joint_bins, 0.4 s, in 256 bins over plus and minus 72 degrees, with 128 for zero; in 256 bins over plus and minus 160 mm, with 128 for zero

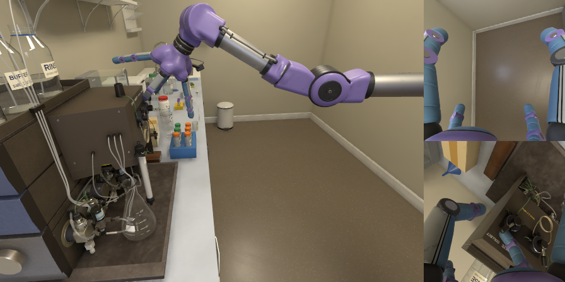R joints 81 14 39 26 -96 -63, 916 -489 345, 60 -23 -76, 24 97 -10, 50, tips 0 -34 179, 146 0 158, -8 36 180, -146 0 157. L joints 42 102 98 -133 116 -93, 466 678 547, 59 29 -75, 54 -83 10, 195, tips 0 110 179, 110 0 179, 0 -110 179, -110 0 179. Camera 781 258 552, -7 -88 -48, -100 9 -3

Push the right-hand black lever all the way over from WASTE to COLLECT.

127 129 130 129 127 128 46 128 128 128 128 128 128 132 126 126 128 128 128 128 128 128 128 128 128 255 128 128 128 128 128 128 128 128 128 128 128 128
